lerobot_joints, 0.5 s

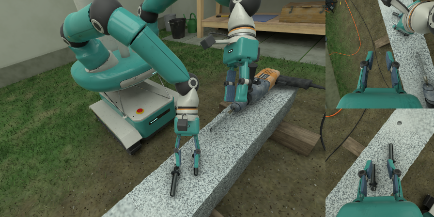R joints -8 75 73 94 -51 126, 660 -187 330, 39 -49 -78, -79 -62 0, 40. L joints -12 66 52 15 42 61, 708 -46 510, 31 -55 -78, -79 31 -53, 34. Torso joints 128. Camera 865 -382 762, -65 45 -61, 65 74 -15
{"right_j1.pos": -7.9, "right_j2.pos": 74.8, "right_j3.pos": 73.2, "right_j4.pos": 94.1, "right_j5.pos": -51.0, "right_j6.pos": 125.6, "right_grip.pos": 41, "left_j1.pos": -12.2, "left_j2.pos": 65.9, "left_j3.pos": 51.9, "left_j4.pos": 15.2, "left_j5.pos": 42.2, "left_j6.pos": 61.3, "left_grip.pos": 35, "t1.pos": 128.2}

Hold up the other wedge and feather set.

{"right_j1.pos": -11.6, "right_j2.pos": 76.2, "right_j3.pos": 69.7, "right_j4.pos": 100.4, "right_j5.pos": -52.0, "right_j6.pos": 121.8, "right_grip.pos": 41, "left_j1.pos": -12.2, "left_j2.pos": 65.9, "left_j3.pos": 52.0, "left_j4.pos": 15.3, "left_j5.pos": 42.2, "left_j6.pos": 61.3, "left_grip.pos": 35, "t1.pos": 128.3}
